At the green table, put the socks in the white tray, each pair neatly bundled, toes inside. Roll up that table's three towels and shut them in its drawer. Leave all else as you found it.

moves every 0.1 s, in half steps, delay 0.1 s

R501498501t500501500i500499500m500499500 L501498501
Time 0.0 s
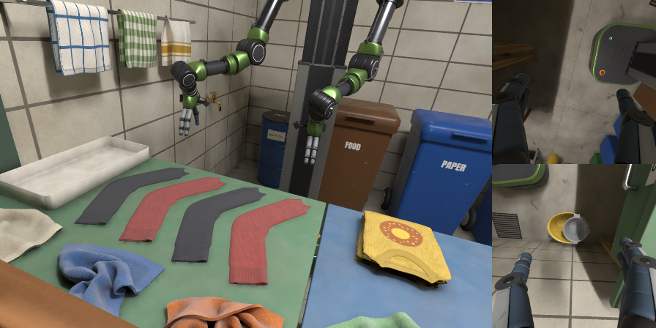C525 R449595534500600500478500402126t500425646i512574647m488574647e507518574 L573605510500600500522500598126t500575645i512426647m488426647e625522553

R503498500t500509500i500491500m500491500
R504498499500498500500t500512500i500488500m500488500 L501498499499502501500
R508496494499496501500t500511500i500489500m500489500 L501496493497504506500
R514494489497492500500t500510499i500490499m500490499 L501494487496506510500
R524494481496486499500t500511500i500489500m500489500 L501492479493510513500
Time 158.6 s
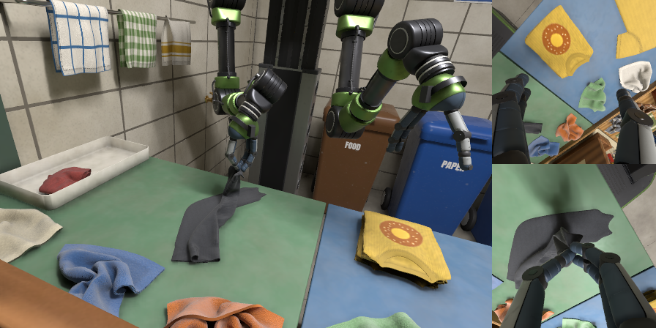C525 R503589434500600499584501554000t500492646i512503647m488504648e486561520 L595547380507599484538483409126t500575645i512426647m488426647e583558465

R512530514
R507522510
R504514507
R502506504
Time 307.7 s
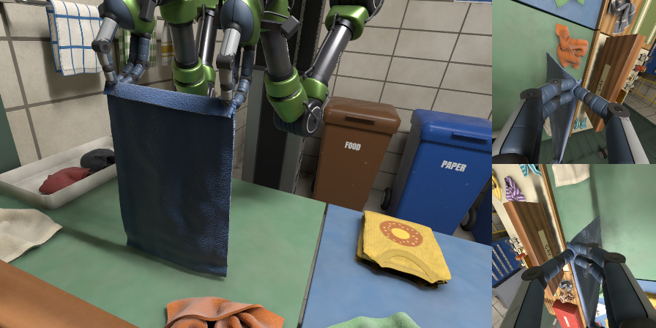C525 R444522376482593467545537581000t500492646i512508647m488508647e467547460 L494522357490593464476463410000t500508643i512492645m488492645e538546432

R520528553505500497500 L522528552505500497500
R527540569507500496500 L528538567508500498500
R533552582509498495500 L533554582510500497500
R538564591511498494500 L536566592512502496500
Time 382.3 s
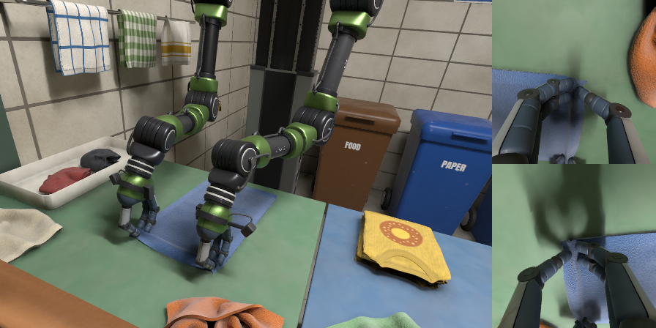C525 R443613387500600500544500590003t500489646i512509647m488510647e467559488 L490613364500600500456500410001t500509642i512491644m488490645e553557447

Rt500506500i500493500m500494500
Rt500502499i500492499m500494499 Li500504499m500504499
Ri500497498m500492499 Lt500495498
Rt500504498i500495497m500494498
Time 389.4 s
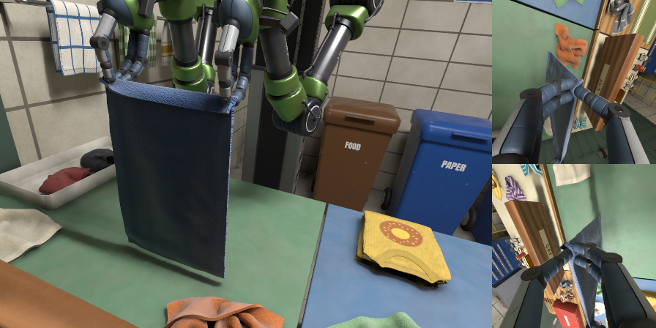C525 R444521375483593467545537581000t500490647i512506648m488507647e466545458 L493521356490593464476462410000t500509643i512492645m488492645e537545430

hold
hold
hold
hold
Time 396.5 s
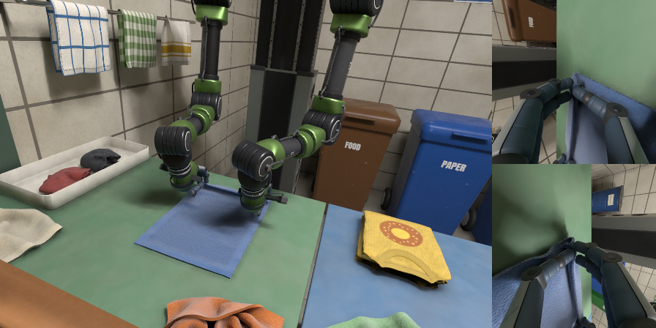C525 R472611446531558576521418554000t500492645i512508649m488508648e469562499 L521611426530557576479582447000t500506643i512491646m488490646e564561459

hold
R501498502489500506500 L501498502487500505500
R501496502478500509500 L501496502476500510500
R502496504469500514500 L502494504466500513500
R502494504466500513500 L503494505466500513500
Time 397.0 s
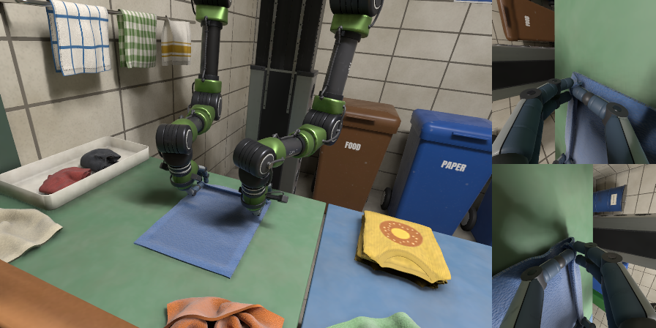C525 R472610445529564572524423559000t500492645i512508649m488508648e470562503 L521611426528564572477577441000t500507643i512491646m488490646e567562463

R502496504474500511500 L502496504474500511500
hold
L500498500495500503500t500494497
hold
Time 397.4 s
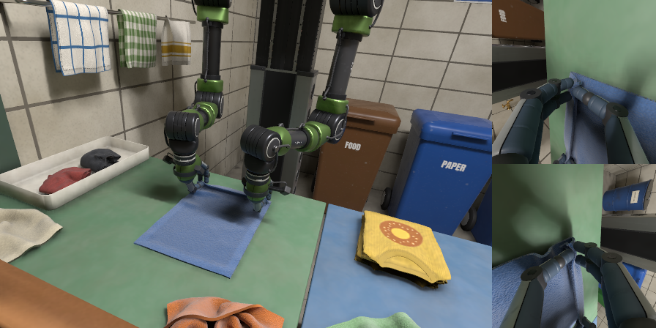C525 R472610446525574562528433569000t500492646i512507649m488508648e471562509 L521611426524574562472567431000t500507643i512491646m488491646e570562467

L500500500
hold
hold
hold
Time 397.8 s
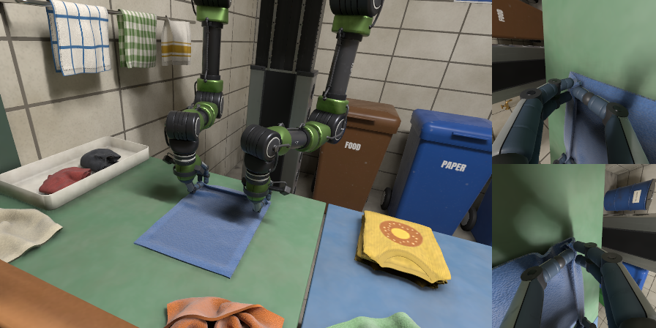C525 R472610446525574562528433569000t500492646i512507649m488508648e471562509 L521611426524574562472567431000t500507643i512491646m488491646e570562467

R500498504 L502498504
hold
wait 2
R500498500490500503500m500489495 L500500500492500502500t500494498
R499498498483500506500t500508496i500491495m500493496 L499500498483500506500t500498499i500504498m500504498
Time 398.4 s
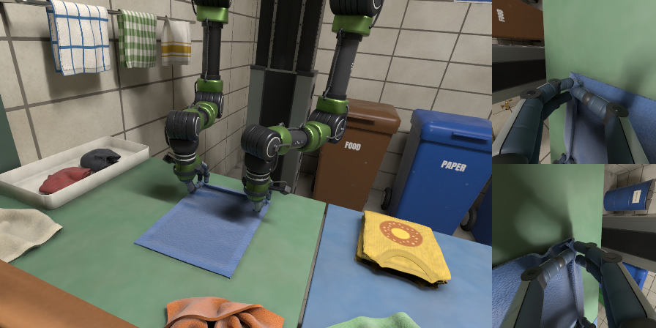C525 R472610446525574562528433569000t500492646i512507649m488508648e471562510 L521610426524575562472567431000t500507643i512491646m488491646e571562468

R500498496476500510500t500499499i500501497m500501498 L499498498476500510500t500505501i500498500m500498500
R499498498472500512500t500493500i500507498m500507499 L499498498472500512500t500509502i500494501m500494501
R498498496472500510500t500491500i500508498m500507499 L500498496472500510500t500509502i500493501m500494501
R499498498473500509500t500492501i500508500m500507500 L500498496473500509500
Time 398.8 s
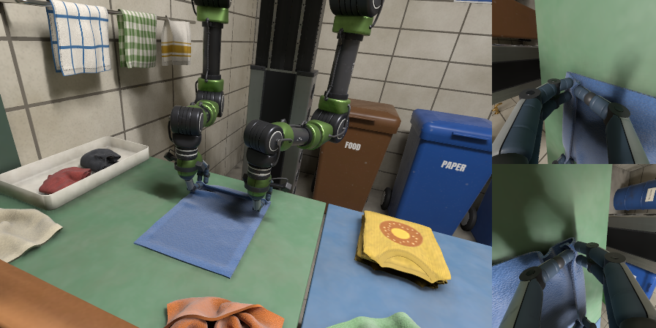C525 R472610445521583552531444577006t500488645i512511647m488511647e471562516 L521611425520583552469556423008t500513645i512488646m488488646e575562473

R498500496481500507500t500497500i500504500m500503500 L498498496481500507500
R499500498 L499498498i500499500
hold
hold
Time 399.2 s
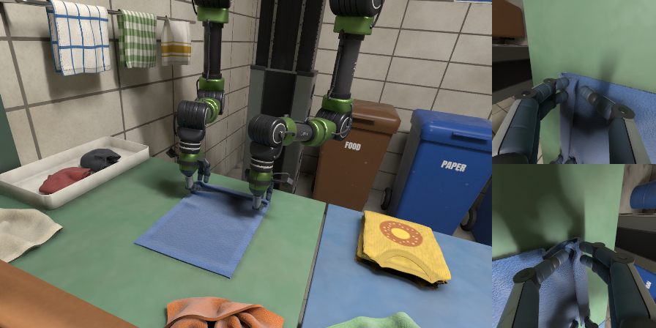C525 R471610444517588543533453582015t500483645i512516646m488516647e471562520 L521611425517588544467547418015t500517645i512484647m488485647e578562475

hold
hold
R501496502498500501500t500498500i500502500m500502500
R500494500492500502500
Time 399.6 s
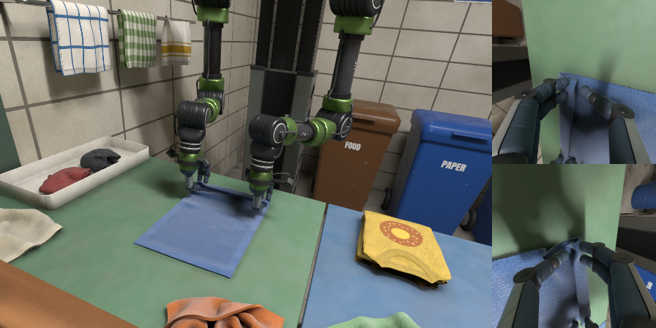C525 R471610444517588543533453582016t500483645i512516646m488516647e471562520 L521611424517588543467547418015t500517645i512484647m488485647e578562475

R500486500485500506500
R500482500476500510500
R502478504469500514500
R504478507463500515500
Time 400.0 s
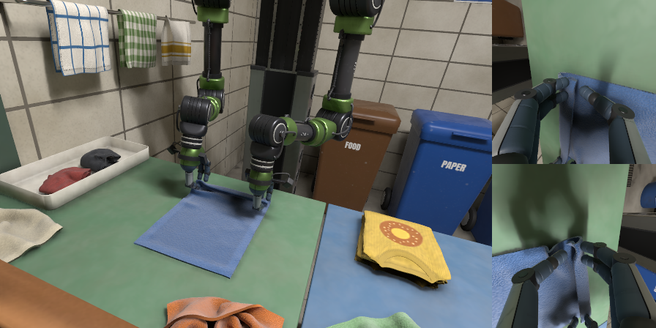C525 R471608444513593533535464587019t500481645i512518647m488518647e471561526 L521611424517588543467547418015t500517645i512484647m488485647e578562475

R506478511461500516500
R505480513463500515500
R506486515466500513500
R506492517472500510500
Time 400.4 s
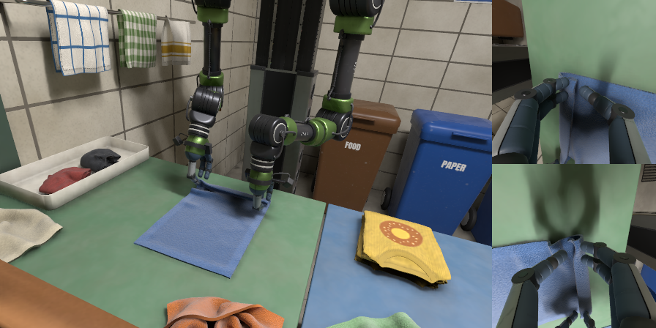C525 R472605445505599513537486592019t500481645i512518647m488518647e468558539 L521611425517588543467547418015t500517645i512484647m488485647e578562475

R509496522477500507500
R511500526483498506500
R510500524487498505500
R507502519
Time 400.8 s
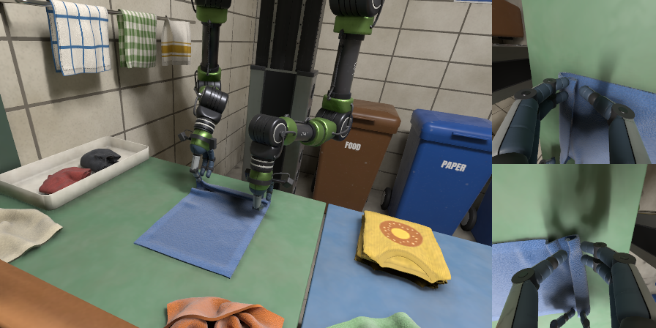C525 R473605448501600502537498593019t500481645i512518647m488518647e464555548 L521611425517588543467547418015t500517645i512484647m488485647e578562475

hold
R503500505
hold
hold
R499500498502500499500
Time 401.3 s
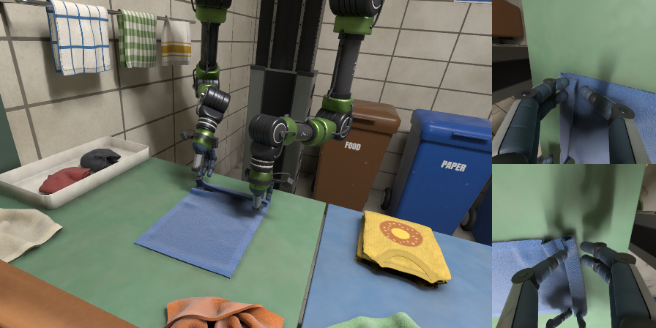C525 R473605449500600500537500593019t500481645i512518647m488518647e463554550 L521611425517588543467547418015t500517645i512484647m488485647e578562475

R498500492504500500500
R494502485510502497500
R493504477515500494500
R491508478522500491500
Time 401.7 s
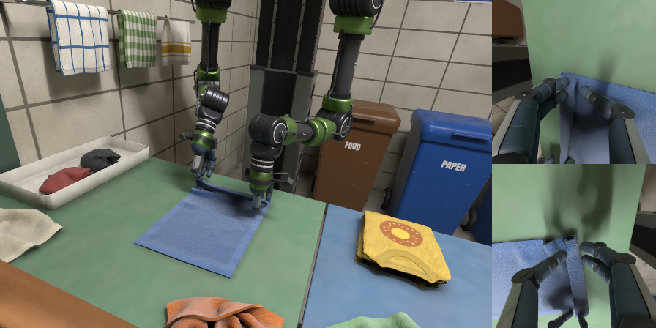C525 R473605447502600505537495593019t500481645i512518647m488518647e466556546 L521611425517588543467547418015t500517645i512484647m488485647e578562475

R493512479529500487500
R494516483536500486500
R495520487541500483500
R496522488543500482500
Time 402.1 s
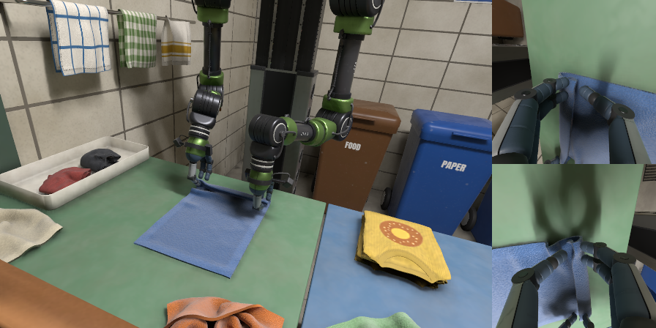C525 R472608445509597523536476590019t500481645i512518647m488518647e470560533 L521611425517588543467547418015t500517645i512484647m488485647e578562475

R497520490541500483500
R496514493534500487500
R498508496525500492500
hold
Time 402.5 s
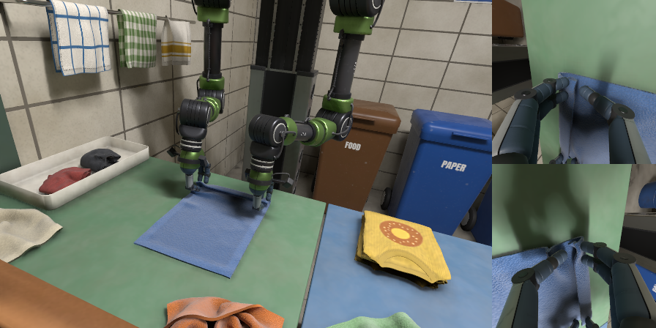C525 R471611443517589542533455583019t500481645i512518647m488518647e471562521 L521611424517588543467547418015t500517645i512484647m488485647e578562475

hold
R501500502
hold
hold
hold
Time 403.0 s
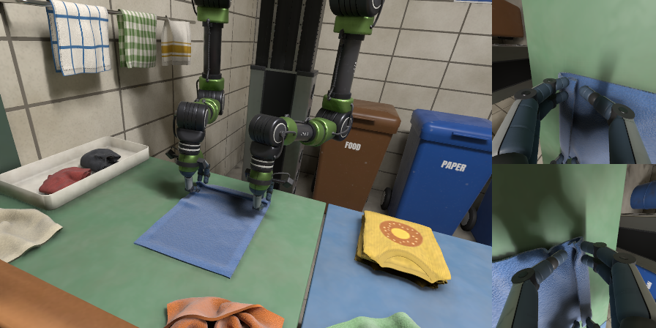C525 R471611443517588544533453582019t500482645i512518647m488518647e471562519 L521611424517588543467547418015t500517645i512484647m488485647e578562475

hold
R500502500t500499501
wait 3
R502500504509500495500t500504500i500496500m500496500
R503502505519500493500t500505500i500495500m500495500
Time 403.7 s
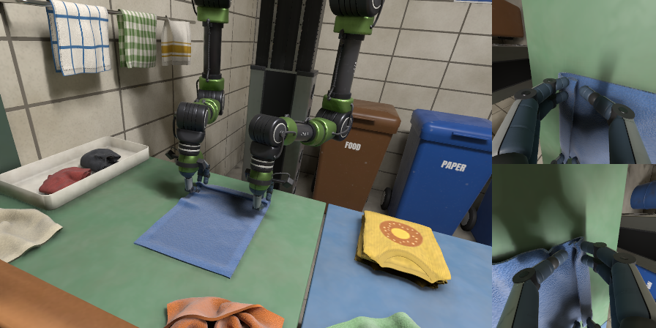C525 R471611443518588544533452582018t500482646i512518647m488518647e471562518 L521611425517588543467547418015t500517645i512484647m488485647e578562475

R504502507528500488500t500505500m500495500
R504504507531500486500i500495500m500495500
R504502507528500488500t500504499i500497499m500497499
R503502510524500490500t500508497i500494498m500494498
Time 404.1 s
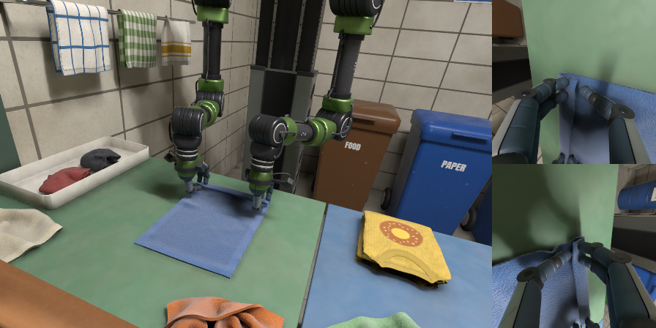C525 R472612444523579556529439574007t500488645i512512647m488512647e471562511 L521611424517588543467547418015t500517645i512484647m488485647e578562475

R502500508515500494500t500511496i500492497m500492497
Rt500508497i500494498
Rt500505498m500495499
Rt500503499i500497499m500496499
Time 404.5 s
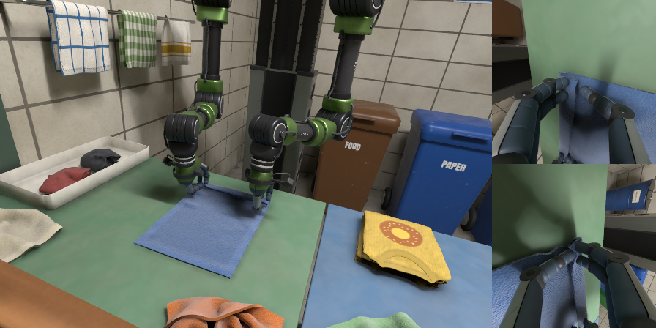C525 R472612445525573563527432568000t500492644i512510646m488509646e470562508 L521611424517588543467547418015t500517645i512484647m488485647e578562475

R501500502t500502499i500498499m500498499
Rt500501500i500499500
R501498502493500504500t500500501m500499500
R502496504480500508500i500500501
R502492504466500513500
R503490505459500517500i500499500
